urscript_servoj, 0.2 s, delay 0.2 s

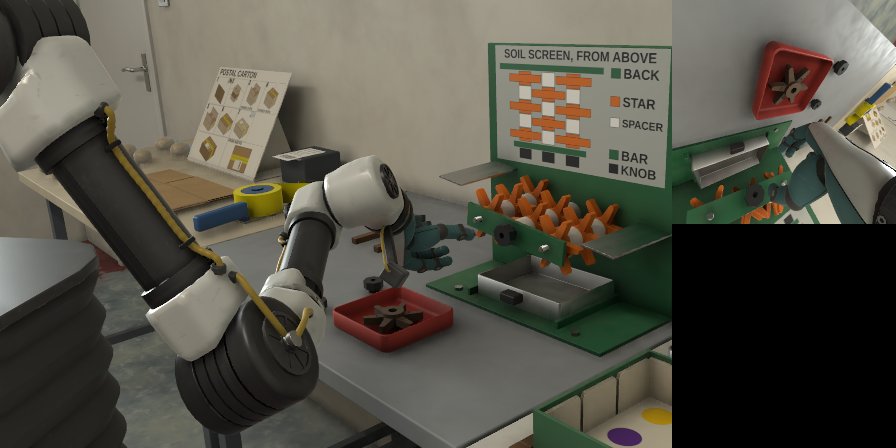R joints -2 31 110 10 -54 -91, 502 -444 117, 70 -68 -24, 41 64 -65, 46, tips 15 16 124, 24 77 125, 7 78 125, -10 41 62, -21 39 58. Torso joints 365. Base. Camera -504 -651 480, 89 34 -30, 33 -94 -8
servoj([-0.0318, 0.5495, 1.9274, 0.1819, -0.9374, -1.5882])
rq_move(132)
set_thumb([0.015, 0.016, 0.124])
set_index([0.024, 0.077, 0.125])
set_middle([0.007, 0.078, 0.125])
set_ring([-0.010, 0.041, 0.062])
set_little([-0.021, 0.039, 0.058])
set_torso([0.365])
set_base([0.000, 0.000, 0.0000])

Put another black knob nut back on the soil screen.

servoj([0.1336, 0.3942, 1.9683, 0.3145, -1.3025, -1.2824])
rq_move(179)
set_thumb([0.015, 0.026, 0.123])
set_index([0.023, 0.072, 0.125])
set_middle([0.006, 0.072, 0.124])
set_ring([-0.010, 0.041, 0.066])
set_little([-0.021, 0.039, 0.059])
set_base([0.000, 0.000, 0.0003])
